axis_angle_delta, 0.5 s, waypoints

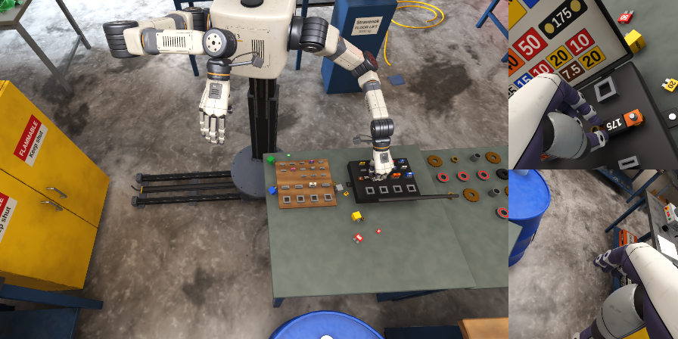R 519 18 1380, 0 0 -100, 100 0 0, 96, tips 15 -12 123, 21 106 124, 4 106 125, -13 107 122, -28 104 102. L 344 572 955, -1 0 -100, -92 -39 1, 0, tips 17 -37 125, 16 -58 125, 6 -44 72, -10 -40 63, -21 -39 57. Base. Camera 1008 240 2019, -48 -14 -86, -22 98 -4

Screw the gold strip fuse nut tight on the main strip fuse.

right position: 0.1 0.1 0.0; rotation: -0.79 0.58 -0.21 0.1
left position: 0.1 0.4 -0.2; rotation: -0.01 -0.01 -1.00 40.0; thumb: -0.2 -1.9 -0.8; index: 0.2 1.4 -0.6; middle: 0.0 0.0 -0.6; ring: 0.0 0.0 -0.5; little: 0.0 -0.1 -0.4
base: 0.0 0.0 0.0
